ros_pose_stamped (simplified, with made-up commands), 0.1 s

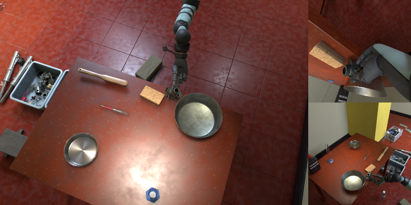R 513 75 42, 99 17 -3, -6 14 -99, 26, tips 15 27 124, 22 68 125, 5 68 125, -11 41 63, -27 38 57. Base. Camera 1048 161 1087, -36 -13 -92, -35 94 1
pose: {position: {x: 0.5132, y: 0.0749, z: 0.0422}, orientation: {x: -0.514, y: 0.502, z: -0.410, w: 0.562}}
gripper: {position: 0.0262}
thumb: {thumb_x: 0.0146, thumb_y: 0.0271, thumb_z: 0.1243}
index: {index_x: 0.0224, index_y: 0.0684, index_z: 0.1253}
middle: {middle_x: 0.0050, middle_y: 0.0682, middle_z: 0.1253}
ring: {ring_x: -0.0115, ring_y: 0.0411, ring_z: 0.0631}
little: {little_x: -0.0272, little_y: 0.0380, little_z: 0.0574}
base: {forward: 0.0000, left: 0.0000, turn_left: 0.000}

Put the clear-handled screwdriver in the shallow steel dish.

pose: {position: {x: 0.5132, y: 0.0749, z: 0.0423}, orientation: {x: -0.514, y: 0.502, z: -0.410, w: 0.562}}
gripper: {position: 0.0264}
thumb: {thumb_x: 0.0145, thumb_y: 0.0266, thumb_z: 0.1247}
index: {index_x: 0.0224, index_y: 0.0680, index_z: 0.1253}
middle: {middle_x: 0.0050, middle_y: 0.0678, middle_z: 0.1254}
ring: {ring_x: -0.0115, ring_y: 0.0401, ring_z: 0.0661}
little: {little_x: -0.0273, little_y: 0.0375, little_z: 0.0590}
base: {forward: 0.0001, left: 0.0000, turn_left: 0.000}
